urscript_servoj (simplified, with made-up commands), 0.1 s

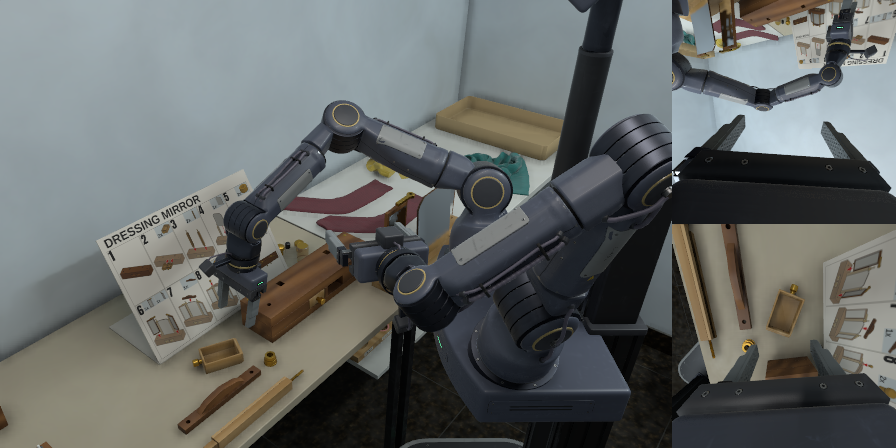R joints 6 67 41 73 -67 63 1, 599 -40 117, 16 5 -99, 76 -64 9, 74. L joints 16 -7 -6 128 64 76 51, 340 132 427, 31 -94 -16, 95 30 7, 110. Torso joints 576. Base. Camera 398 975 983, -1 -84 -54, -100 1 0
right: servoj([0.1003, 1.1708, 0.7087, 1.2722, -1.1776, 1.0927, 0.0243])
right: rq_move(83)
left: servoj([0.2712, -0.1277, -0.1036, 2.2340, 1.1231, 1.3351, 0.8923])
left: rq_move(0)
set_torso([0.576])
set_base([0.000, 0.000, 0.0000])

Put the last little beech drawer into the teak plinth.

right: servoj([-0.0153, 1.3059, 0.6856, 0.9436, -1.0868, 1.2459, 0.0976])
left: servoj([0.2718, -0.1271, -0.1045, 2.2346, 1.1226, 1.3367, 0.8905])
